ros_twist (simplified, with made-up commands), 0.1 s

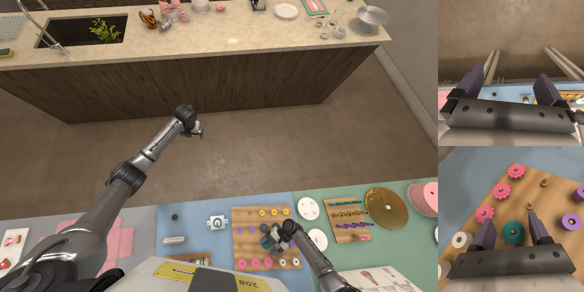R 54 -275 55, -64 54 -55, 64 77 0, 61. L 543 202 273, 0 0 -100, 0 -100 0, 94. Base. Camera 215 8 1002, 36 5 -93, 15 -99 0

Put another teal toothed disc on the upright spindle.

right_twist: {linear: {x: 0.000, y: -0.002, z: -0.037}, angular: {x: 0.00, y: 0.00, z: 0.00}}
right_gripper: {position: 0.061}
left_twist: {linear: {x: 0.000, y: 0.000, z: 0.000}, angular: {x: 0.00, y: 0.00, z: 0.00}}
left_gripper: {position: 0.094}
cmd_vel: {linear: {x: 0.000, y: 0.000}, angular: {z: 0.00}}
